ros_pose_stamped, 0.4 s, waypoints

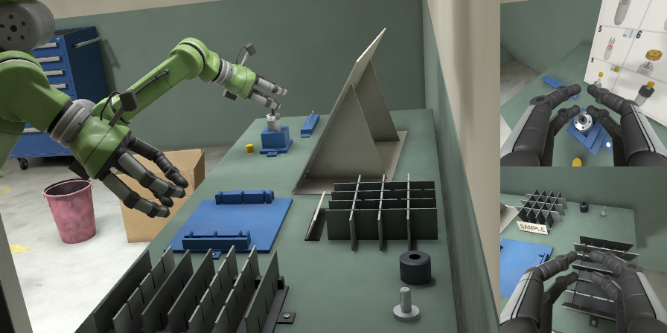R 599 -304 167, 69 16 -71, 23 -97 0, 17, tips 18 -16 146, 18 17 146, -18 17 146, -18 -17 146. L 597 412 134, 64 55 -53, 57 -81 -16, 8, tips 18 12 147, 18 -12 147, -18 -13 147, -18 13 146. Base. Camera 947 -1048 469, -28 91 -32, 96 25 -12
right_pose: {position: {x: 0.5986, y: -0.3040, z: 0.1672}, orientation: {x: -0.918, y: -0.107, z: -0.380, w: 0.043}}
right_gripper: {position: 0.0171}
right_thumb: {thumb_x: 0.0184, thumb_y: -0.0164, thumb_z: 0.1462}
right_index: {index_x: 0.0184, index_y: 0.0167, index_z: 0.1461}
right_middle: {middle_x: -0.0184, middle_y: 0.0167, middle_z: 0.1461}
right_ring: {ring_x: -0.0184, ring_y: -0.0167, ring_z: 0.1461}
left_pose: {position: {x: 0.5967, y: 0.4118, z: 0.1342}, orientation: {x: -0.844, y: -0.226, z: -0.438, w: 0.210}}
left_gripper: {position: 0.0084}
left_thumb: {thumb_x: 0.0184, thumb_y: 0.0124, thumb_z: 0.1469}
left_index: {index_x: 0.0184, index_y: -0.0120, index_z: 0.1469}
left_middle: {middle_x: -0.0184, middle_y: -0.0127, middle_z: 0.1466}
left_ring: {ring_x: -0.0184, ring_y: 0.0127, ring_z: 0.1464}
base: {forward: 0.0000, left: 0.0000, turn_left: 0.000}

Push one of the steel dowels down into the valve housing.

right_pose: {position: {x: 0.5989, y: -0.3036, z: 0.1670}, orientation: {x: -0.918, y: -0.107, z: -0.380, w: 0.043}}
right_gripper: {position: 0.0174}
right_thumb: {thumb_x: 0.0184, thumb_y: -0.0172, thumb_z: 0.1468}
right_index: {index_x: 0.0184, index_y: 0.0169, index_z: 0.1470}
right_middle: {middle_x: -0.0184, middle_y: 0.0169, middle_z: 0.1470}
right_ring: {ring_x: -0.0184, ring_y: -0.0169, ring_z: 0.1470}
left_pose: {position: {x: 0.5967, y: 0.4118, z: 0.1282}, orientation: {x: -0.845, y: -0.226, z: -0.437, w: 0.209}}
left_gripper: {position: 0.0085}
left_thumb: {thumb_x: 0.0184, thumb_y: 0.0125, thumb_z: 0.1469}
left_index: {index_x: 0.0184, index_y: -0.0115, index_z: 0.1469}
left_middle: {middle_x: -0.0184, middle_y: -0.0128, middle_z: 0.1467}
left_ring: {ring_x: -0.0184, ring_y: 0.0128, ring_z: 0.1464}
base: {forward: -0.0003, left: 0.0001, turn_left: 0.000}
